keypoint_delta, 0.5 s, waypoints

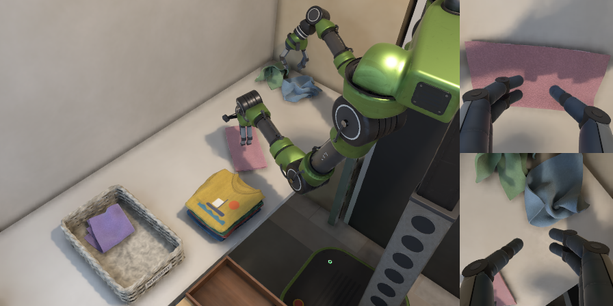R 278 1057 1550, 0 100 0, 100 0 3, 37, tips 0 -28 146, 12 26 147, -12 26 147. L 65 1169 1225, 0 100 -1, -18 1 98, 37, tips 0 27 146, 12 -26 147, -12 -27 147. Base. Camera 2050, 1 72 70, 100 -1 0

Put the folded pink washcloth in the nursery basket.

R500500500504500500495500500t500500500i500499500m500500500 L500539499500500505501500497t500499500i500500500m500501500 B500500500
